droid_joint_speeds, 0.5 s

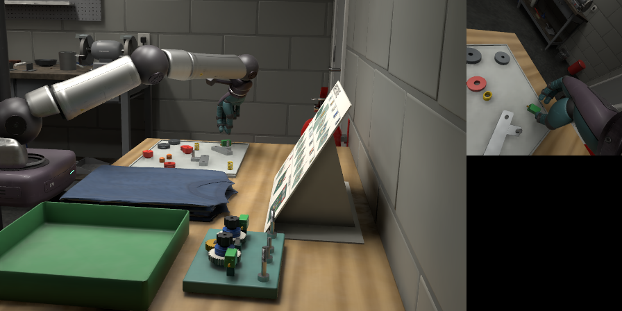R joints -25 68 47 36 -7 75 -75, 510 499 65, 0 0 -100, -49 87 0, 25, tips 15 27 124, 24 67 126, 6 66 125, -10 40 66, -21 39 59. Torso joints 566. Base. Camera 735 -1275 412, -11 97 -24, 99 12 2

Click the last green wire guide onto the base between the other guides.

[0.00, 0.09, -0.01, 0.03, -0.01, -0.08, -0.06, 0.75, 0.000, 0.000, 0.000, 0.000, 0.000, 0.000, 0.000, 0.000, 0.000, 0.000, 0.000, 0.000, 0.000, 0.000, 0.000, 0.000, 0.000, 0.001, 0.000]
